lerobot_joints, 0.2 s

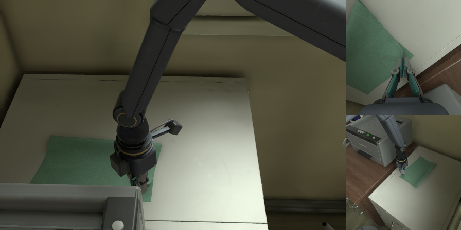R joints 22 66 5 95 -13 20 -50, 521 -132 31, 0 0 -100, -68 73 0, 2. Camera 435 347 739, 2 -70 -72, -100 -3 0
{"j1.pos": 21.8, "j2.pos": 65.6, "j3.pos": 5.1, "j4.pos": 94.8, "j5.pos": -13.0, "j6.pos": 20.1, "j7.pos": -50.5, "grip.pos": 2}

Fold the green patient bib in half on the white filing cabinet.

{"j1.pos": 21.7, "j2.pos": 65.6, "j3.pos": 5.0, "j4.pos": 94.9, "j5.pos": -13.0, "j6.pos": 20.0, "j7.pos": -50.4, "grip.pos": 27}
